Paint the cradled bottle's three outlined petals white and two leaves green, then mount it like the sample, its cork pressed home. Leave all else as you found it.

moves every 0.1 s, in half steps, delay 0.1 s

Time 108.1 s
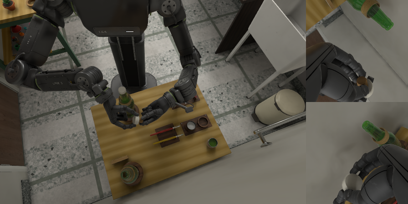C569 R487648290597518481475558423024t513521604i520558605m504558605r492535548l482535544e382648335 L494651291427452452540412527013t512474604i520449606m505449605r492464547l482465543e552689382

R486490500 L515508504t500508500i500489500m500490500r500501504l501502502
R473480497499500503500 L532516504t500502500i500497500m500497500r500501503l500501504
R470480482500500514500 L549522508498500494500t500504501i500496500m500495501r500501506l500501503
R476486465501502526500 L558522511495498486500t501502501i500499500
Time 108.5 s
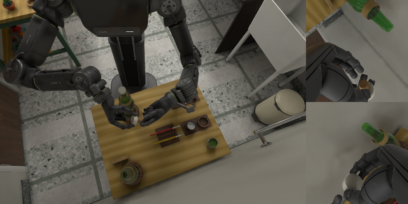C569 R485646290597518481474558423024t513522604i520558605m504558605r491536547l482535543e380648335 L497652291427452452540412527028t512481604i520440606m505441605r492465550l482467545e553689383

R486496451502504538500 L561518514490498475500t501505500i500496500m500495500l500500501
R494502449501504540500 L557514516487498467500t500501500i500499500m500499500r500500502l500500501
R497504446502504542500 L552510520487498463500t500503500i500497500m500497500l500500501
R495504447502504542500e541440474 L551508521485498461500m500499500l500500501
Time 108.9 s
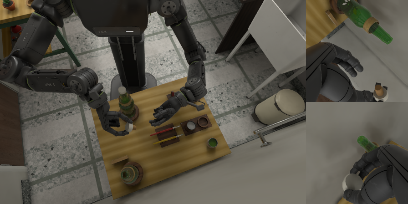C569 R482646282591536480463552423024t513522604i520558605m504558605r491536547l482535543e383640332 L507656293421459454529410532033t513484605i520438606m505438605r492466554l482467547e560686388

R495504447502504542500e542428476 L549508522487498460500t500504500i500496500m500497500l500500501
R495504447500506542500t503532486r500501500e550422478 L548506520485498461500t500501500i500499500m500499500l500500501
R495504447500506542500e554424482 L548506520487498463500t500503500i500497500m500497500l501500502e522482514
R494502446500506542500e560428485 L544506518488500465500t500501500i500499500e531472524
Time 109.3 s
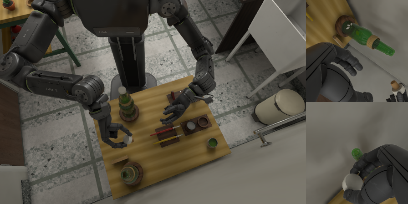C569 R481648272579558479449542425024t513522604i520558605m504558605r491536547l482535543e390628327 L516659296414475455506408540039t512486605i520435606m505435605r492466555l482467548e568681392

R494504446501504543500e568432489 L536506517490500471500t500503500i500498500m500497500
R494504446501504543500e573442493 L526504513491500477500
R497506446500504542500e583446496 L514502510495498486500
R497506446500506542500
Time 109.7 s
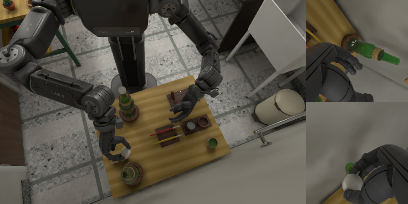C569 R480650262560577478438528427024t513522604i520558605m504558605r491536547l482535543e401616325 L523660299411488456489412546043t512489605i520433606m505433605r492466555l482467550e572677396

R496506445500506542500
R497508446501504540500
R499514450500504539500
R497524456499504534500
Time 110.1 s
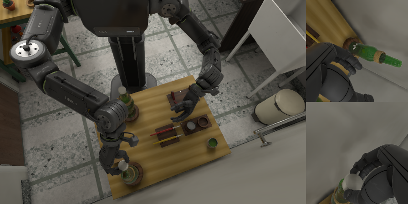C569 R479651252539589477431512429024t513522604i520558605m504558605r491536547l482535543e417611325 L524660299411491456486412546044t512489605i520433606m505432605r492466555l482467550e573677397

R498534472500504524500
R498540489499502513500
R497530499 L497498502
R495516503
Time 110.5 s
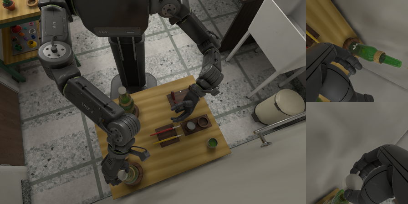C569 R479656246523595478428501430024t513522604i520558605m504558605r491536547l482535543e431615327 L524661299411490456486412546044t512489605i520433606m505432605r492466555l482467550e573677397

hold
hold
hold
hold
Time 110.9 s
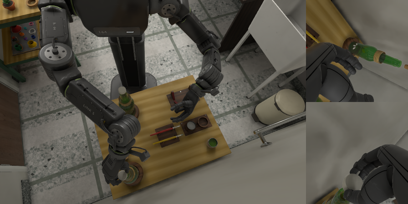C569 R478659245522595477428500430024t513522604i520558605m504558605r491536547l482535543e431616327 L524660299411491456486412546044t512489605i520433606m505432605r492466555l482467550e573677397

hold
hold
R496498505 L495498503
hold
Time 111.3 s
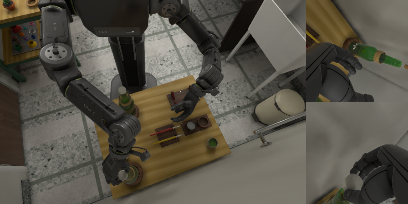C569 R478659245522595477428500430024t513522604i520558605m504558605r491536547l482535543e431616327 L524660299411490456486412546044t512489605i520433606m505432605r492466555l482467550e573677397

hold
Rt502532486i497481493m501483493
hold
hold
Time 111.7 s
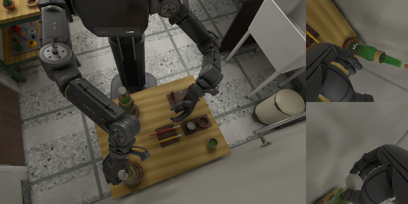C569 R478659246522595477429500430024t513522604i520558605m504558605r491536547l482535543e431616327 L524660299411490456486412546044t512489605i520433606m505432605r492466555l482467550e573677397

R499506506
R502514506497500499500
R502520506
R501520504
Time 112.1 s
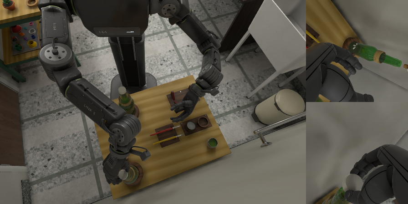C569 R479660246522595477429500430024t511521604i519558605m506559605r491536547l482535543e431617327 L524660299411490456486412546044t512489605i520433606m505432605r492466555l482467550e573677397

R498520504
R498518504
R496518505
R496518505
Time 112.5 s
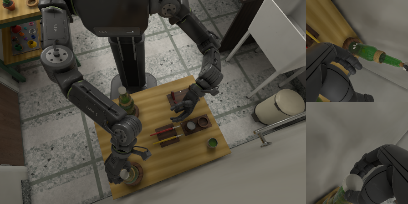C569 R479664246523594476428499430024t511521604i519558605m506559605r491536547l482535543e430619326 L524660299411490456486412546044t512489605i520433606m505432605r492466555l482467550e573677397

R495518503
R497516502t505532486i498482494m499483493
R497516502
R498516504
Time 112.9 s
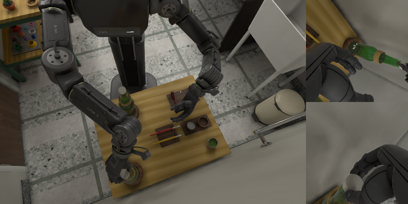C569 R479667246523594476428499430024t511521604i519558605m506559605r491536547l482535543e430621326 L524660299411490456486412546044t512489605i520433606m505432605r492466555l482467550e573677397

R498522504
R499526503
R500530500
R500534500
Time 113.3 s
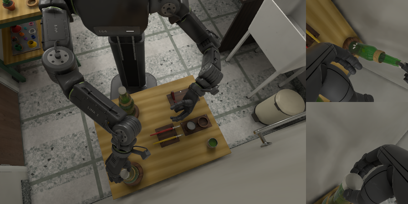C569 R479667247523594475429499430024t514522604i519558605m506558605r491536547l482535543e430621326 L523660300411490456486413547044t512489605i520433606m505432605r492466555l482467550e573677397

R500534500
hold
hold
R500522500
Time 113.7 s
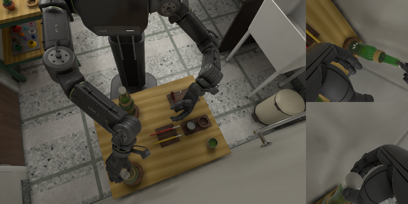C569 R479668247523594475429498430023t516522604i520559605m506558604r491536547l482535543e430622326 L523660300411490456486413547044t512489605i520433606m505432605r492466555l482467550e573677397

R500512500
R500504500
R500496500503498501500
R498496501502490499500
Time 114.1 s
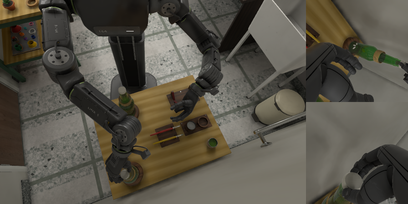C569 R479668246523594475429499430024t516522604i520559605m506558604r491536547l482535543e430622326 L524660300411490456486412546044t512489605i520433606m505432605r492466555l482467550e573677397

R499496503500480500500
R497498502500468500500
R495498503500460500500
R495498503500456500500
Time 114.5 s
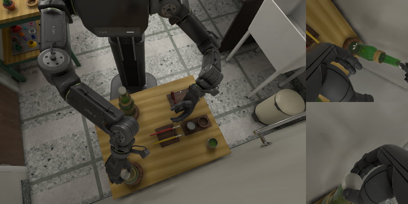C569 R479667246525594478436499423024t515522604i519559605m505558605r491536547l482535543e426621325 L524661299411490456486412546044t512489605i520433606m505432605r492466555l482467550e573677397

R495498503500454500500t502532486i499482494
R496498501500454500500
R496498501499452498500
R496498501499452498500
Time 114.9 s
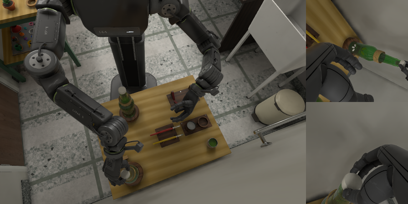C569 R479667246529595486459499409024t515522604i521559605m506558605r491536547l482535543e417621324 L524660299411490456486412546044t512489605i520433606m505432605r492466555l482467550e573677397

R494498502500452500500
R496498501500454500500
R496498501500454500500
R496498501499454498500
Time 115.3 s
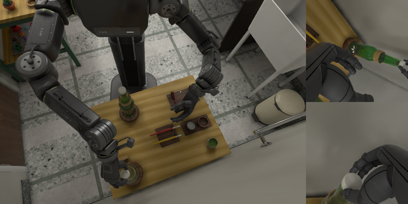C569 R479667246532595495488499401024t515522604i521558605m506558605r491536547l482535543e411623324 L524660299411490456486412546044t512489605i520433606m505432605r492466555l482467550e573677397

R496498501499454498500
R496498501499454498500
R496498501500454500500
R497498499500454500500
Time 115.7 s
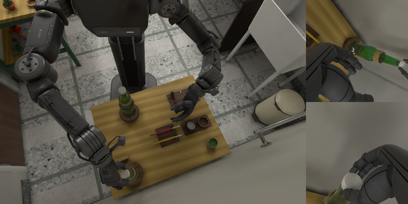C569 R478667246533594504516499401024t515522604i521558605m506558605r491536547l482535543e409626324 L524660299411490456486412546044t512489605i520433606m505432605r492466555l482467550e573677397

R498498501500456500500
R498498501500462500500t503533486
R498498504500472500500
R498498504500484500500
